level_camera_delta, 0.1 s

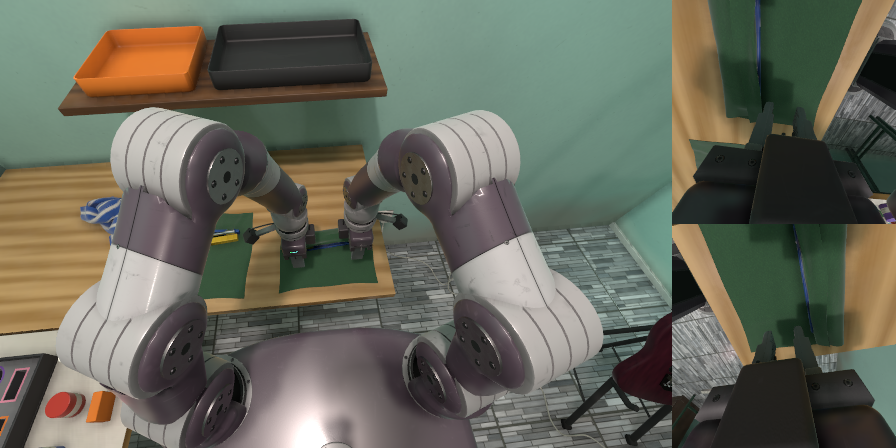R 51 648 360, 0 100 0, -9 0 100, 29. L -93 648 338, -1 100 -1, 10 -1 -99, 30. Base. Head -6 56. Camera 1461, 0 83 56, 100 0 0

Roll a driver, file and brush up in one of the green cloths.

R498502523500500500498 L499501520500500500495 E501500
